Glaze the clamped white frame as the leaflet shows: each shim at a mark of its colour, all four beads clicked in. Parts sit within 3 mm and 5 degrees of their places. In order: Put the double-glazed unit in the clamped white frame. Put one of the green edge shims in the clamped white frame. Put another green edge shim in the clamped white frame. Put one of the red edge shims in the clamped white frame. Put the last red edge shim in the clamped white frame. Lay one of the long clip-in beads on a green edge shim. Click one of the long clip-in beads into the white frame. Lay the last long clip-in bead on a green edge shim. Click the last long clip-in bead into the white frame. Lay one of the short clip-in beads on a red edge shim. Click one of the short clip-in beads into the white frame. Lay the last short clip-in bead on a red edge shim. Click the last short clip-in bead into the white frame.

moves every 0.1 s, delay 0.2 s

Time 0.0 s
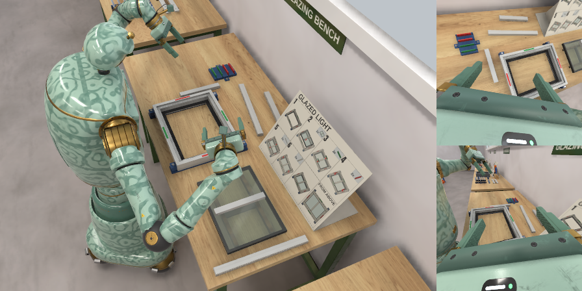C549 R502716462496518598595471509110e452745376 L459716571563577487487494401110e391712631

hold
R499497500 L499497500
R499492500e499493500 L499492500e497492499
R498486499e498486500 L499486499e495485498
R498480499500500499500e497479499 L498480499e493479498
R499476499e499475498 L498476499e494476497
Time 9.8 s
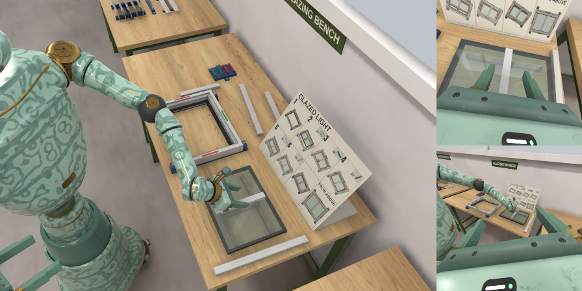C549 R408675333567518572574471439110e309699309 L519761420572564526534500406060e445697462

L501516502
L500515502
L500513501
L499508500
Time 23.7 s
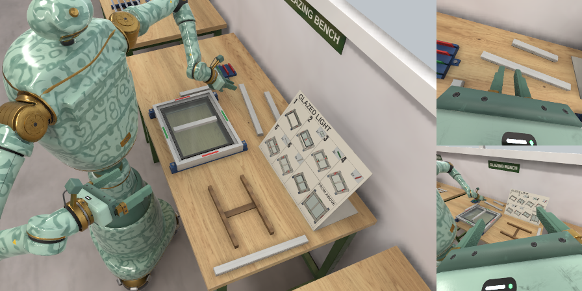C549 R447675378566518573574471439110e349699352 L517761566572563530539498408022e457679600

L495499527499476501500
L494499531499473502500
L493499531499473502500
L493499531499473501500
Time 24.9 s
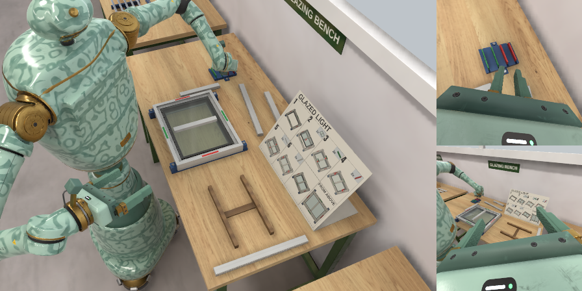C549 R447675378566518573574471439110e349699352 L510761601505570572600500494022e461679597

L492501525499475500500
L494512520499480500500
L496523514499485500500e513508488
L497526507500492500500e514510487
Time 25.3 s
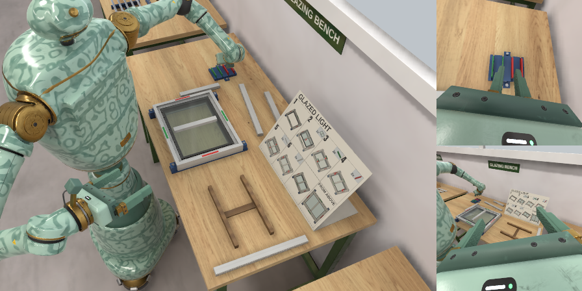C549 R447675378566518573574471439110e349699352 L507763611480572567596500529022e463681595

L499522502
L499512501
hold
L500500500
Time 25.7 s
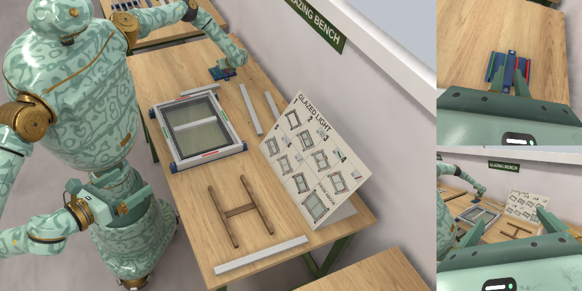C549 R447675378566518573574471439110e349699352 L506772613474571565593500536022e468685590

hold
hold
hold
L494505503499500499496
L490510505
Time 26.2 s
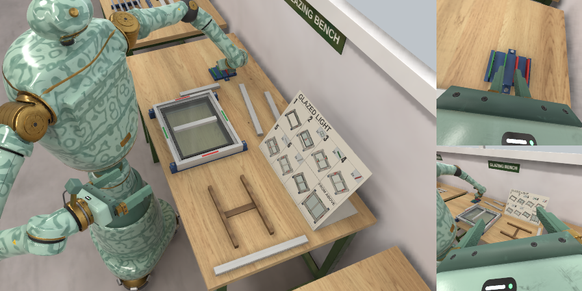C549 R447675378566518573574471439110e349699352 L507772613475572565593500536022e468685590

L489513507
L492513507
L494512506
L497510505
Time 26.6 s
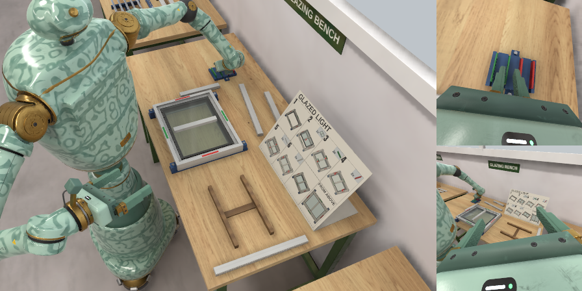C549 R447675378566518573574471439110e349699352 L503777616475572565593500536018e467686591

L498506503
hold
hold
hold
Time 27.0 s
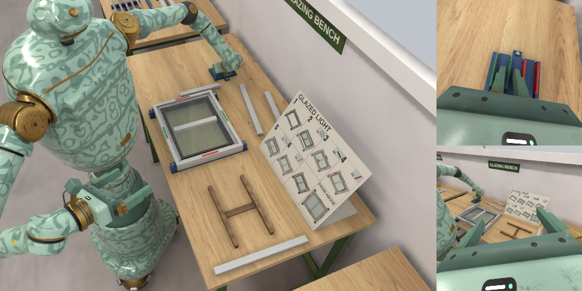C549 R447675378566518573574471439110e349699352 L502780617475572565593500536018e467687590

L500500500500500500482
hold
hold
hold
hold
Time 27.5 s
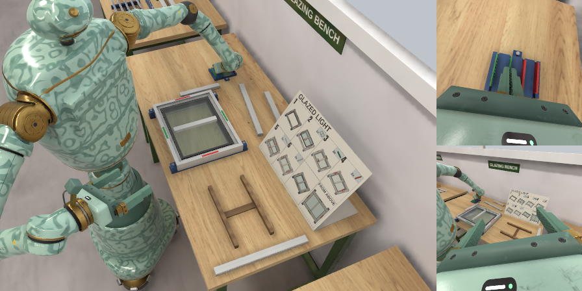C549 R447675378566518573574471439110e349699352 L502780617475572565593500536003e467687590

hold
L500493500
L500484500
L500471500
L499463497500499500500
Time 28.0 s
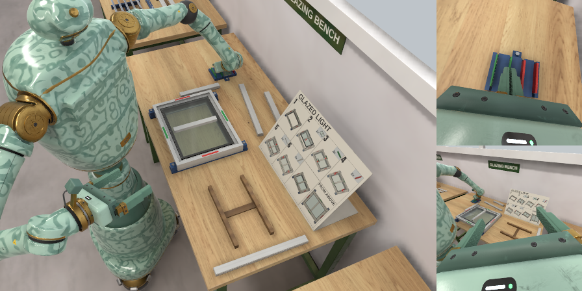C549 R447675378566518573574471439110e349699352 L502777617476572565593500536003e466685592

L500463484
L500470469
L501482456
L500494449
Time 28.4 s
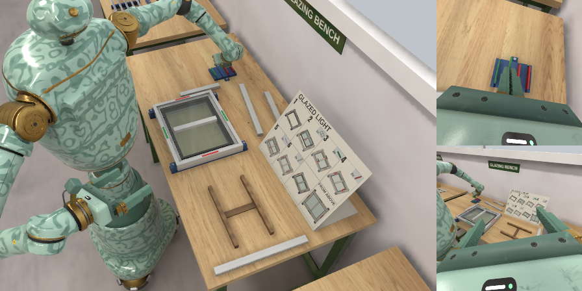C549 R447675378566518573574471439110e349699352 L502762610476573564593499536003e461679597

L500500445
L500501444e523504480
L500500445e525503477
L500500445
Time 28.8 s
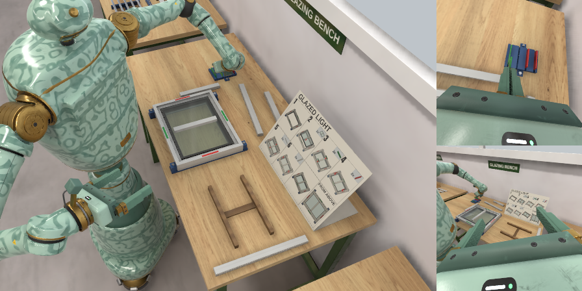C549 R447675378566518573574471439110e349699352 L501761588475572565593500536003e468681591

L499501444
L500501445
L499500445
L499500445
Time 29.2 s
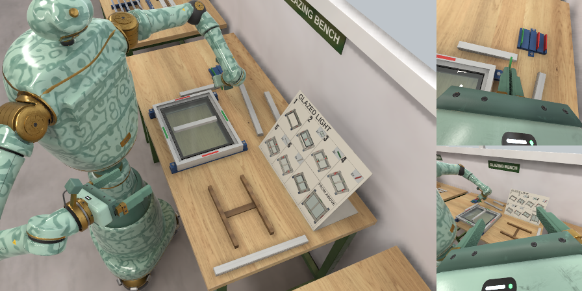C549 R447675378566518573574471439110e349699352 L501761565475572565593500536003e478683579

L500500445
L500501447
L500504451
L499509456
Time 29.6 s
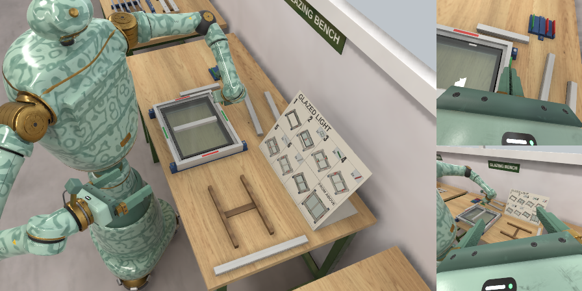C549 R447675378566518573574471439110e349699352 L500761542475572565593500536003e487684562

L499515471
L499517487
L500512498
L500505501
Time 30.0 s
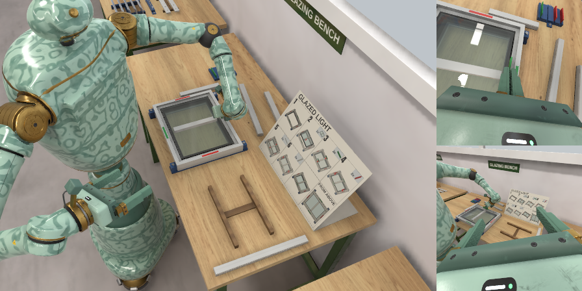C549 R447675378566518573574471439110e349699352 L500766529474572565593500537003e490689550

hold
hold
hold
hold
L501500500500500499500
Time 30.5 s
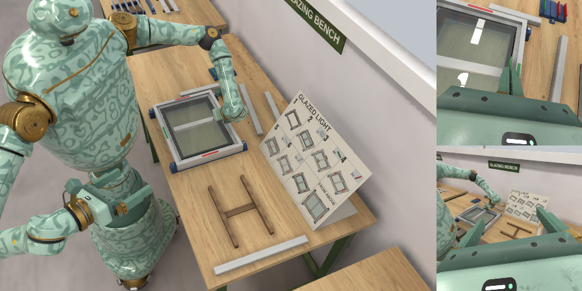C549 R447675378566518573574471439110e349699352 L500768529475572565593500537003e490689550

L503501499499500498500
L502504499
L501505500
L500503500
hold
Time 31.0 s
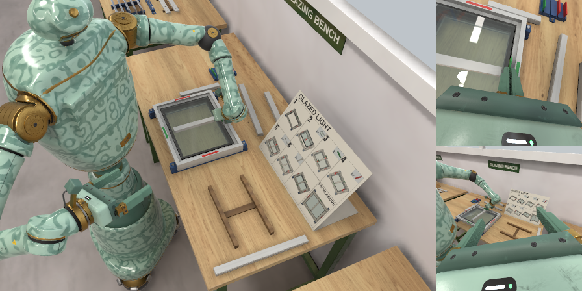C549 R447675378566518573574471439110e349699352 L501769529476573564593499537003e490690549

hold
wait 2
L499500500501500500500
L499501500501500499500
L500502499501500499500
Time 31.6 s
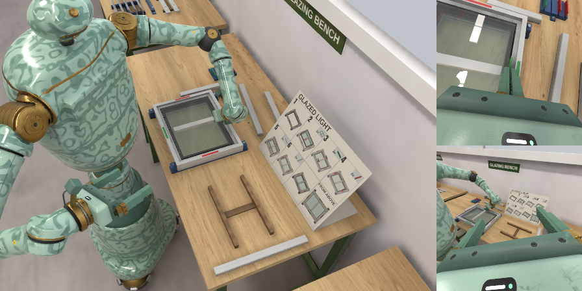C549 R447675378566518573574471439110e349699352 L501769528476573564593499537003e490691549

L500504500
L499504500
L499505500
L500504500
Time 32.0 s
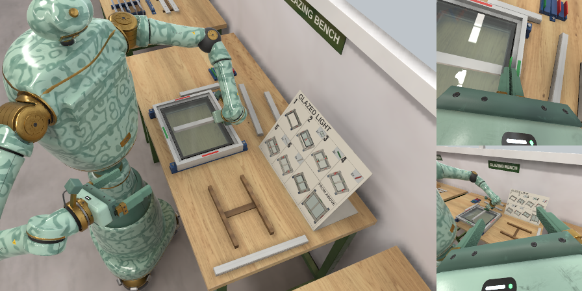C549 R447675378566518573574471439110e349699352 L501771528476572565593498537003e490692548

L500505501
L500506501
L501500500
hold
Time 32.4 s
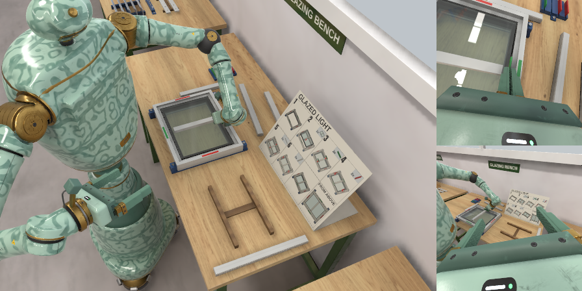C549 R447675378566518573574471439110e349699352 L501771528477572565593497537003e490692548

hold
hold
hold
hold
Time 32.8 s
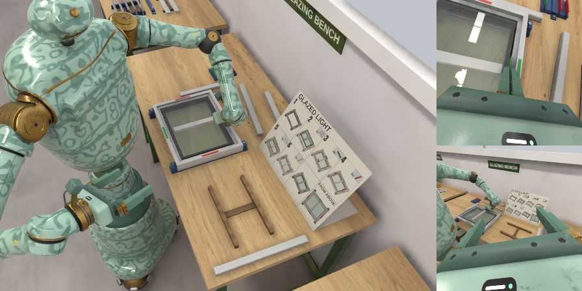C549 R447675378566518573574471439110e349699352 L501771528476572565593498537003e490692548

L500500501
hold
L499501501
hold
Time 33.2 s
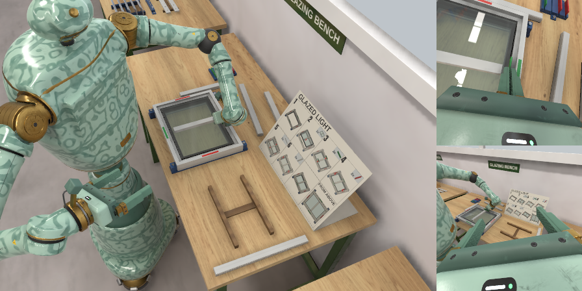C549 R447675378566518573574471439110e349699352 L501771528476572565593498537003e490692548

hold
L499500500
L499501500
L499502500
L499503500
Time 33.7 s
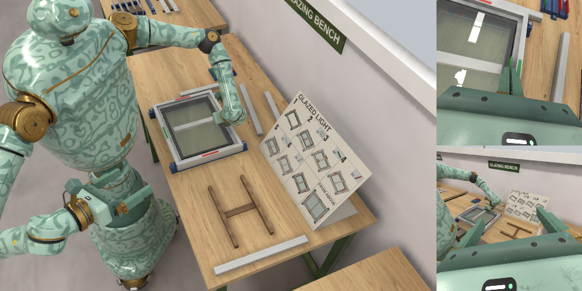C549 R447675378566518573574471439110e349699352 L501772528477572565593497536003e490692548

hold
hold
hold
L499499500500500500510
L499499500500500500506
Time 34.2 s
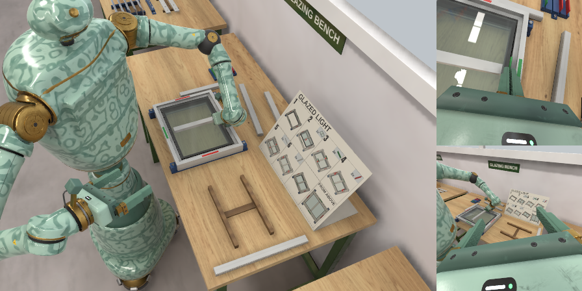C549 R447675378566518573574471439110e349699352 L501773528477572565593497536003e489693548

hold
hold
hold
hold
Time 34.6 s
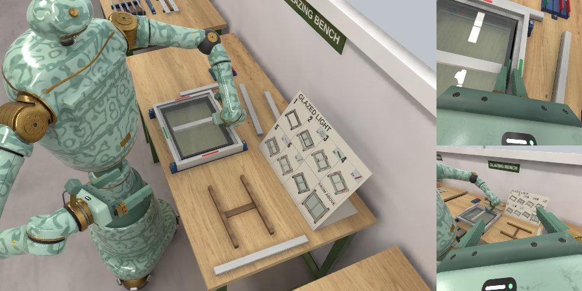C549 R447675378566518573574471439110e349699352 L500773528477572565593497536012e489693548

L500500500
hold
hold
L500493500
L500485500
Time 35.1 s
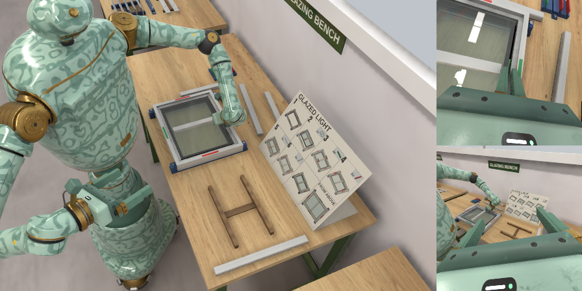C549 R447675378566518573574471439110e349699352 L501773528477572565593497537007e489693548

L500477501
L500473505
L499478521
L497486540500499501515
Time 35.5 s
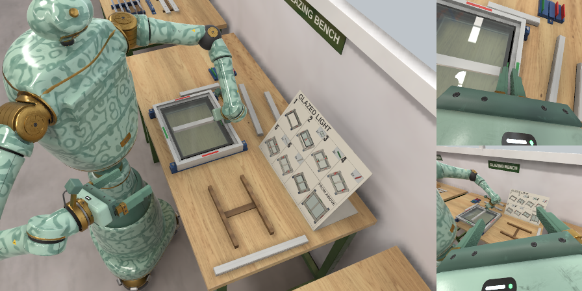C549 R447675378566518573574471439110e349699352 L501764529477572565593497536007e490687551

L496494551
L496498554
L496499554501500501500
L496499552
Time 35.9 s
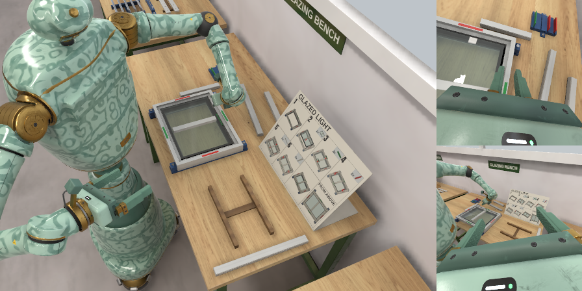C549 R447675378566518573574471439110e349700352 L500761548476573564593498537022e485683568

L496499552500500501500
L497499553
L497499554
L496499553
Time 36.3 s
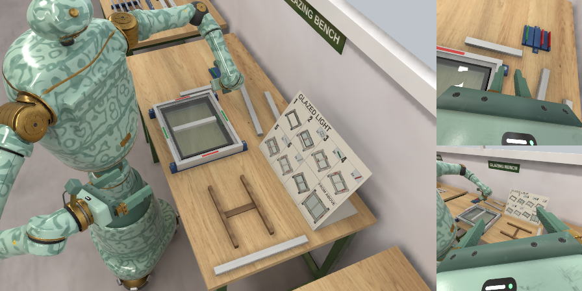C549 R447675378566518573574471439110e349700352 L499761571475573564593499537022e475681583

L496499553501501501500
L496499553
L497501553
L497505550500500500500
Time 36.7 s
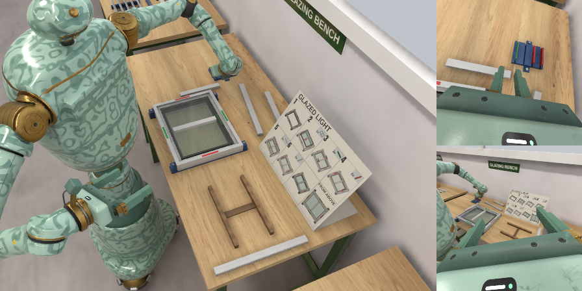C549 R447675378566518573574471439110e349699352 L498761593475572565593500536022e465679594

L497513539
L498521526
L499524513
L500521504
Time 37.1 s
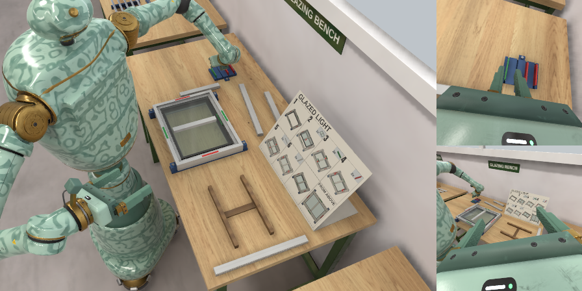C549 R447675378566518573574471439110e349699352 L497766610474572565593500537022e461680597

L500513500
hold
hold
hold
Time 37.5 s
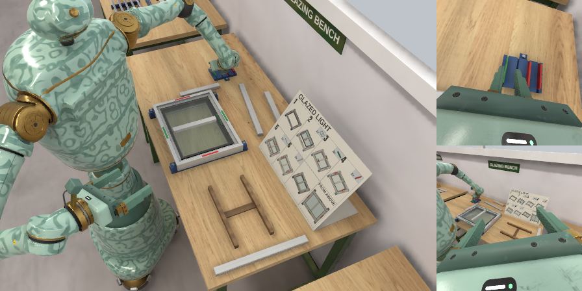C549 R447675378566518573574471439110e349699352 L497772611474572565593500537022e463682595

hold
L496506502500500500496
L493511504
L493513504
L495512504
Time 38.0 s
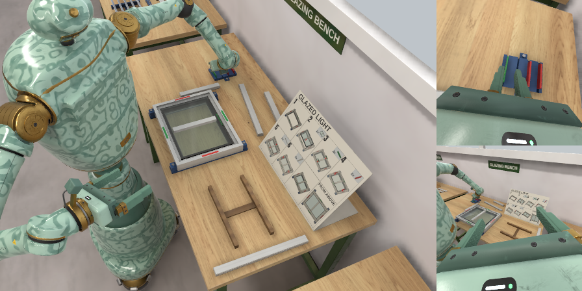C549 R447675378566518573574471439110e349699352 L496774612475572565593500537018e463683595

L496512505
L497510505
hold
hold
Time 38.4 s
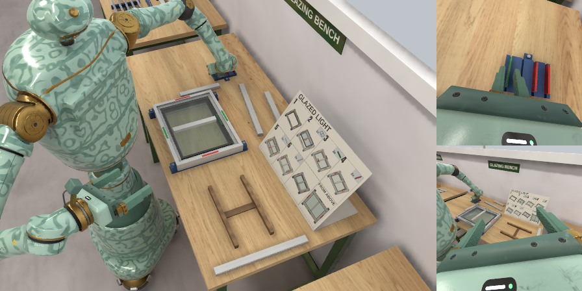C549 R447675378566518573574471439110e349699352 L494779614475572565593500537018e464685594

L500500500
L500500500499500500482
hold
L500500500500500500500
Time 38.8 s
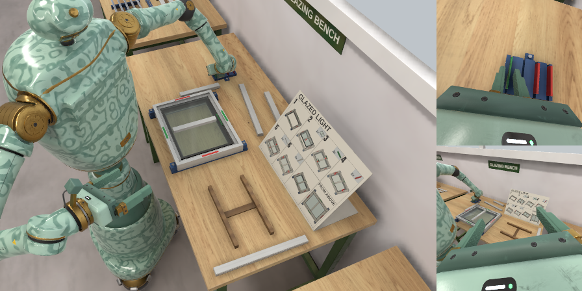C549 R447675378566518573574471439110e349699352 L494780614475572564593500537018e464685594

hold
hold
hold
L499492499
L499483499
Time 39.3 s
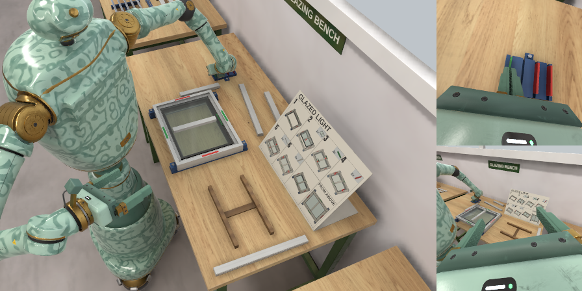C549 R447675378566518573574471439110e349699352 L494780614475572565593500537003e464685594

L499470500
L499462497
L493464484
L488470469
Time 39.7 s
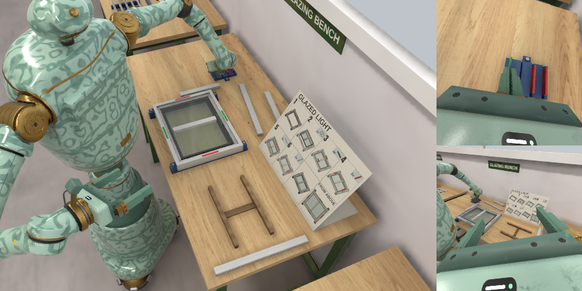C549 R447675378566518573574471439110e349699352 L494771614475572564593500536003e459680598

L483482458
L480494451
L478500448
L478501448
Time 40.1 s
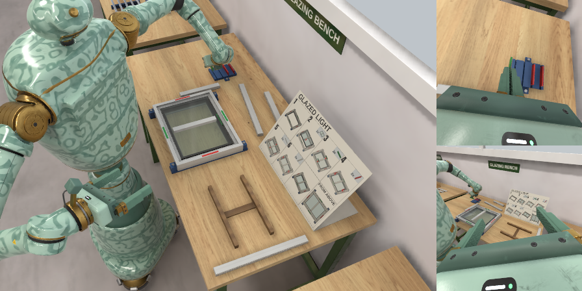C549 R447675378566518573574471439110e349699352 L488761600475572564593500536003e457678600

L478500448500499500500e520506486
L477500448e524505482
L478500448
L478501447
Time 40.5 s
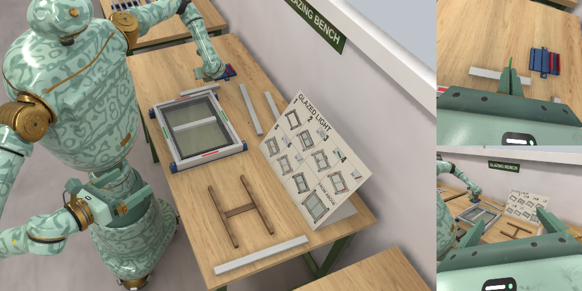C549 R447675378566518573574471439110e349699352 L479761579475572565593499536003e464680594

L478501447499499500500
L478500447
L477500447
L478500447499500501500
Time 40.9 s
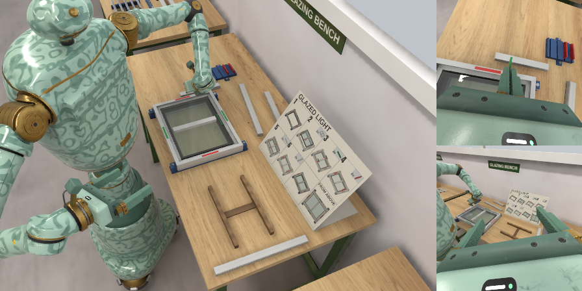C549 R447675378566518573574471439110e349699352 L469761557475572565593499537003e477684581

L478501447
L477501448
L477500448
L478500447e513511445
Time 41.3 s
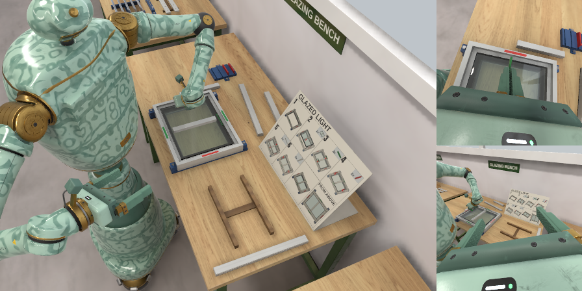C549 R447675378566518573574471439110e349699352 L459761535475572565593500536003e487689560

L479503449e507514447
L480507456e501516452
L486514471
L493518486
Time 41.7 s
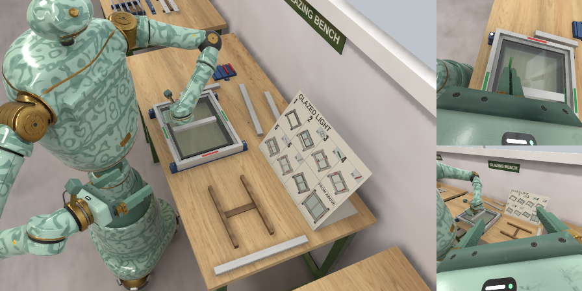C549 R447675378566518573574471439110e349699352 L450762514475572565593500536003e490694537

L497514496
hold
hold
hold
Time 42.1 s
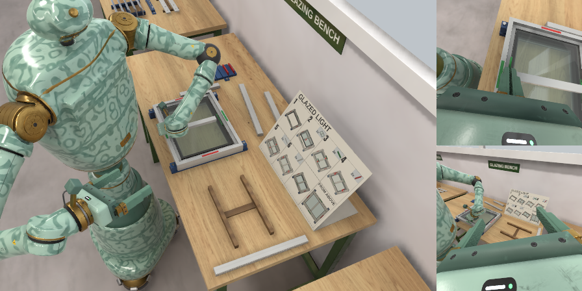C549 R447675378566518573574471439110e349699352 L447767509474572564593500537003e489698533

hold
hold
L505503502500500499500
L510506505500500498500
L509505505
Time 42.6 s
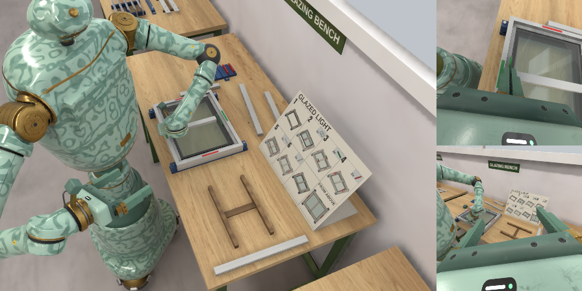C549 R447675378566518573574471439110e349699352 L448767509475572564593500537003e489698533

L505502503
L503500501
L503500501
L503500501
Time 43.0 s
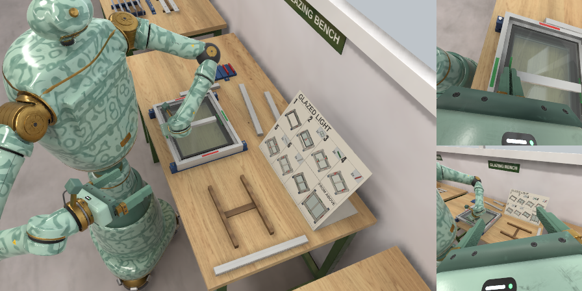C549 R447675378566518573574471439110e349699352 L451769510476573564593499537003e489698535

L503500502
hold
hold
L495499498
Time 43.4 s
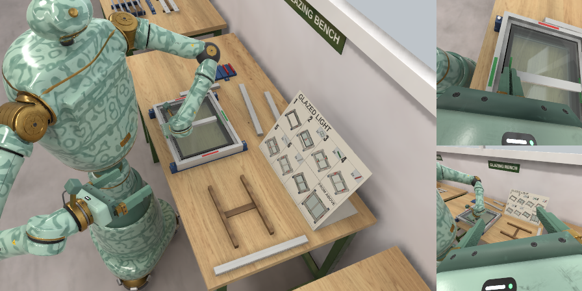C549 R447675378566518573574471439110e349699352 L452769510475573564593499537003e489698536

L491498495
L491501495
L494504497
L497504499
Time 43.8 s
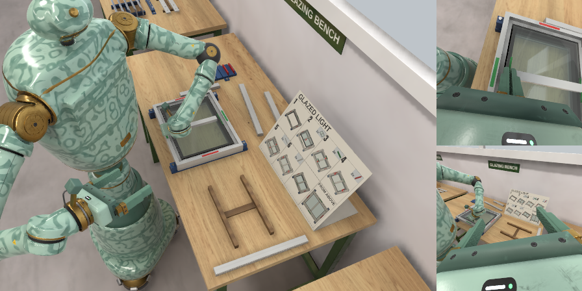C549 R447675378566518573574471439110e349699352 L450769509476573564593499536003e489699533

hold
hold
hold
hold
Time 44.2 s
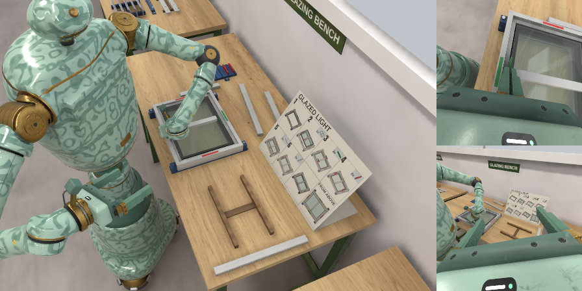C549 R447675378566518573574471439110e349699352 L449770509476573564593499537003e488700533

hold
L499501501
L499503502
L500504501
L500505500
L500505500
L500505501
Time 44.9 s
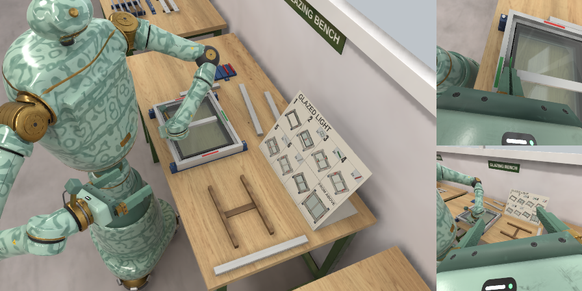C549 R447675378566518573574471439110e349699352 L448772509476573564593499537003e488701533

L499504501
L499503500
hold
L500500500500500500510
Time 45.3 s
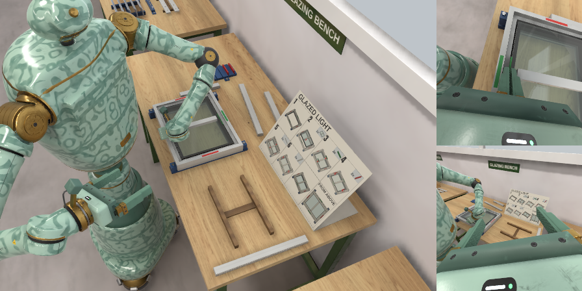C549 R447675378566518573574471439110e349699352 L448774509476573564593499537003e487702533

L500500500500500500506
hold
hold
hold
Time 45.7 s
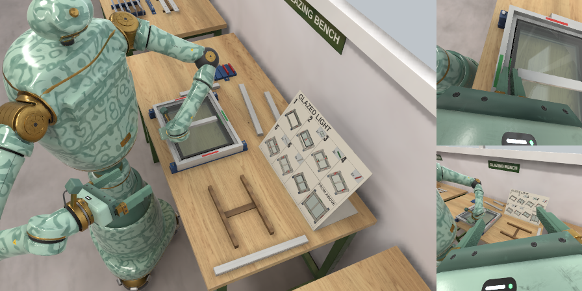C549 R447675378566518573574471439110e349699352 L448774509476573564593499537007e487702533

hold
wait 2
L500493500
L500488501
L499489504501500497500e502494501
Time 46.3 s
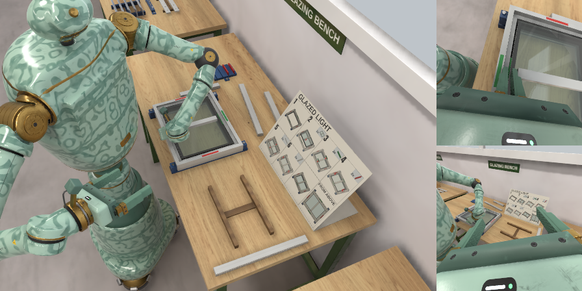C549 R447675378566518573574471439110e349699352 L448774509476573564593499537007e488701533

L498493507503500493493
L497497511505500488500
L496498514506500485500
L496499515506500485500
